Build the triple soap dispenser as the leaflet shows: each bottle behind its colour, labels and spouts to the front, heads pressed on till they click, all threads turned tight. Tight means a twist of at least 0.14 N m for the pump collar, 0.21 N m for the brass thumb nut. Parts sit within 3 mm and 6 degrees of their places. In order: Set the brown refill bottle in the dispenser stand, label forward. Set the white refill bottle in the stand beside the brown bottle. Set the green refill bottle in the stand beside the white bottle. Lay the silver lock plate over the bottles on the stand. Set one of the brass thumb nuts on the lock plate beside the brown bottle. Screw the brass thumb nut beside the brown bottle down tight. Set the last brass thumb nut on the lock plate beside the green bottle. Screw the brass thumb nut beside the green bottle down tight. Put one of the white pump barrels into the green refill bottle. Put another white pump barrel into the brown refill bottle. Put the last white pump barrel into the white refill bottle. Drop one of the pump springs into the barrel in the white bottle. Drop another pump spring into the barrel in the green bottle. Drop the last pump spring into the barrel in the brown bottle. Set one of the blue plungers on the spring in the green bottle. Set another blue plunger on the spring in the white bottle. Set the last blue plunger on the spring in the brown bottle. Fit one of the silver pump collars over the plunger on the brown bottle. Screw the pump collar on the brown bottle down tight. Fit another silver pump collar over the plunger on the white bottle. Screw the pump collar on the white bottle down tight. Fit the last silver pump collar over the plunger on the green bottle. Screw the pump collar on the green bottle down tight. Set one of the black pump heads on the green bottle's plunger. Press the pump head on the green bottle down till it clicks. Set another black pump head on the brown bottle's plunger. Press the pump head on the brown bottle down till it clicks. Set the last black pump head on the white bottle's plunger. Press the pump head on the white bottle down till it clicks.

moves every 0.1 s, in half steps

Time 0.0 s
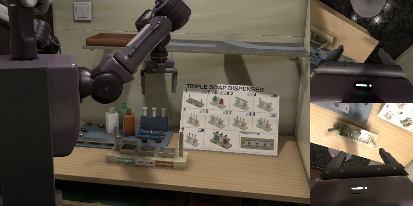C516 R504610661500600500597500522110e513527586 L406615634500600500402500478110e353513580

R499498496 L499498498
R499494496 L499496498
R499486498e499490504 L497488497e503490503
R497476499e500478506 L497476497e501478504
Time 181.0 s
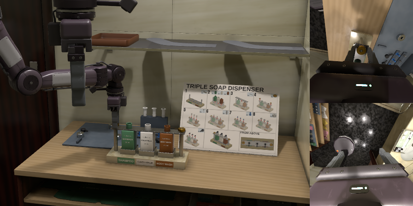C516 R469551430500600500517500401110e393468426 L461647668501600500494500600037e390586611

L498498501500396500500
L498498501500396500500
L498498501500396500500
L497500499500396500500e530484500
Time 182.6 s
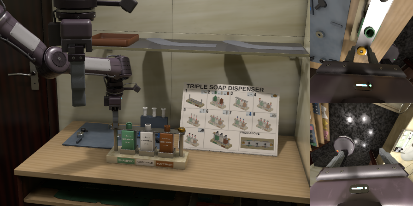C516 R469551430500600500517500401110e393468425 L461647668500600499517499401037e415569608

L498498501500396500500
L497498499500402500500
L497498499501440502500
hold
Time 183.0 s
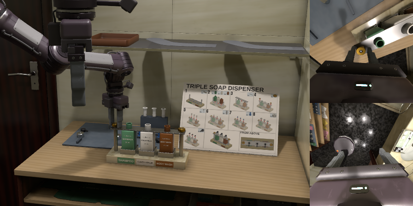C516 R469551430500600500517500401110e393468425 L461647668500600499574500433037e418565608

L496498501502498499500
L496498501502500499482
hold
hold
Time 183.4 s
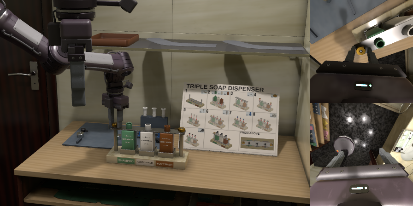C516 R469551430500600500517500401110e393468425 L461647668500600500575500434037e418566607

hold
hold
hold
L498500501499508498500
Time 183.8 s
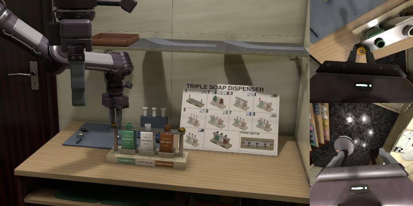C516 R469551430500600500517500401110e393468425 L461647668500600500575500434027e418566607

L498500501499546498500e490510508
L498500501500584500500
L498500501500600500500
L498500501500604500500
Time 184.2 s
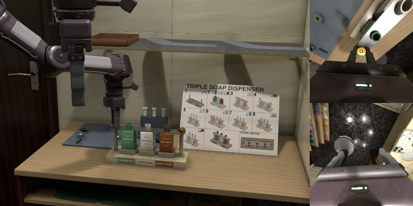C516 R469551430500600500517500401110e393468425 L461647668500600500531500405027e415569608

L498500501498606501500
L498500501500606500500e476522509
L498500501500604500500
L498500501500604500500
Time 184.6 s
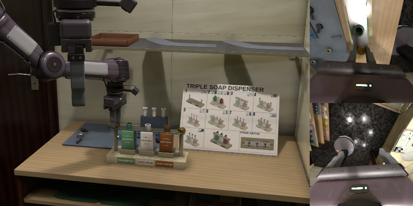C516 R469551430500600500517500401110e393468426 L461647668499600500453500412027e410574609

L498500501500606500500
L499500503500606500500
L499500503498604501500
L499500503498604501500
